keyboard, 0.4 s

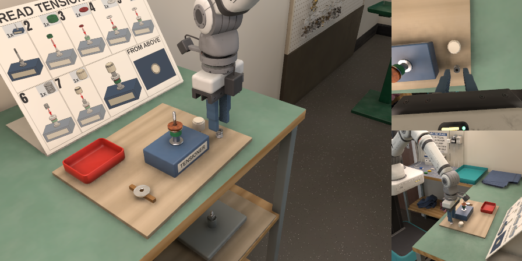R 32 408 619, 1 100 -1, 62 0 79, 28. Camera 457, -2 57 82, 100 4 0

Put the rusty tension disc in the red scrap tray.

> a18 r74 s13
